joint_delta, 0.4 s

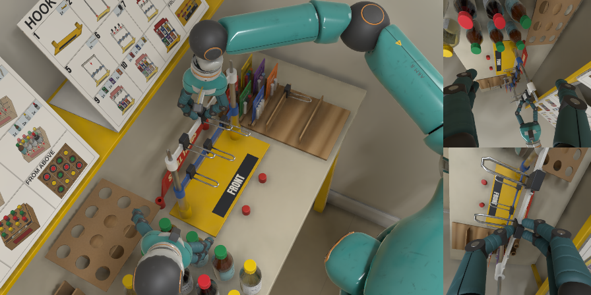R joints 107 54 -80 75 102 -88 23, 570 -180 297, 14 4 -99, 93 35 14, 11, tips 0 -13 145, 12 16 146, -12 15 147. L joints 87 72 -60 116 -84 57 67, 481 94 303, 36 -54 -76, 93 12 35, 126, tips 0 75 145, 12 -74 147, -12 -74 147. Torso joints 483. Base. Camera 168 352 1208, 30 -44 -85, -88 -48 -6

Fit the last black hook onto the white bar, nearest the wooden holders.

R520534517523510474505504t500497500i500500499m500503500 L501499500500499500502500 B500500500
